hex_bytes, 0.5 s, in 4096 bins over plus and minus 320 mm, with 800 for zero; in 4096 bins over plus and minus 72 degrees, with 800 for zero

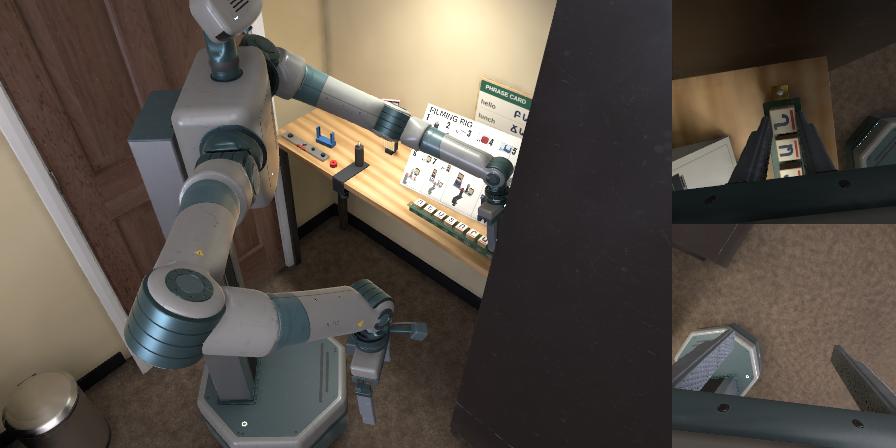R 43 965 520, 8 100 -2, -27 0 -96, 128. L 447 1199 1119, 12 98 -12, -71 0 -70, 31. Base. Camera 1249, -3 70 71, 100 4 0

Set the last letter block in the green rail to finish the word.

8008008008008008000007F17FB7FD800800800D62800800800
